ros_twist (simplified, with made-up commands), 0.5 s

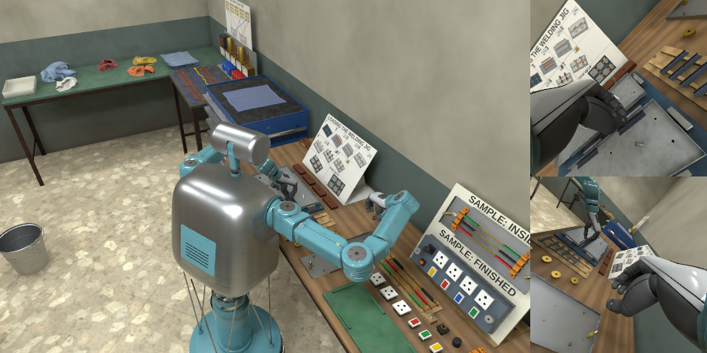R 391 -437 192, 15 21 -97, 55 79 26, 22, tips 15 29 124, 22 65 125, 4 65 125. L 430 -20 63, 0 0 -100, -87 49 0, 0, tips 16 -43 122, 21 -54 124, 5 -55 124. Base. Camera -764 -845 1198, 64 51 -57, 61 -79 -4

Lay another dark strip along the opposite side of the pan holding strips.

right_twist: {linear: {x: 0.000, y: 0.000, z: 0.000}, angular: {x: 0.00, y: 0.00, z: 0.00}}
right_gripper: {position: 0.022}
right_thumb: {thumb_x: 0.000, thumb_y: 0.000, thumb_z: 0.000}
right_index: {index_x: 0.000, index_y: 0.000, index_z: 0.000}
right_middle: {middle_x: 0.000, middle_y: 0.000, middle_z: 0.000}
left_twist: {linear: {x: 0.007, y: 0.005, z: 0.068}, angular: {x: 0.00, y: 0.00, z: 0.04}}
left_gripper: {position: 0.010}
left_thumb: {thumb_x: -0.001, thumb_y: 0.014, thumb_z: 0.002}
left_index: {index_x: 0.001, index_y: -0.011, index_z: 0.002}
left_middle: {middle_x: 0.000, middle_y: -0.006, middle_z: 0.001}
cmd_vel: {linear: {x: 0.000, y: 0.000}, angular: {z: 0.000}}
